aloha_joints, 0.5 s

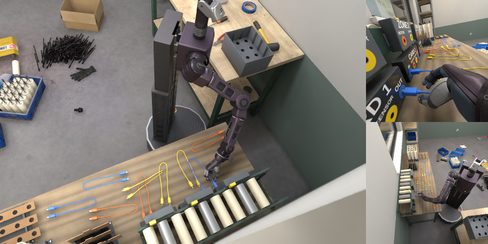R joints 64 -6 128 82 -6 15 15, 317 -518 802, 31 -70 -64, -91 -40 0, 21, tips 13 23 104, 20 56 105, 6 57 105, -8 34 54, -18 34 48. Torso joints 726. Base. Camera 161 -1010 2232, -6 49 -87, 96 26 8
[1.118, -0.098, 2.237, 1.433, -0.105, 0.267, 0.268, 0.26, 0.013, 0.023, 0.104, 0.020, 0.056, 0.105, 0.006, 0.057, 0.105, -0.008, 0.034, 0.054, -0.018, 0.034, 0.048, 0.726, 0.000, 0.000, 0.000]

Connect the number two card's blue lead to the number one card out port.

[1.125, -0.079, 2.261, 1.402, -0.186, 0.289, 0.330, 0.11, 0.013, 0.028, 0.104, 0.020, 0.050, 0.105, 0.006, 0.048, 0.105, -0.008, 0.034, 0.056, -0.018, 0.033, 0.049, 0.726, 0.000, 0.000, 0.000]
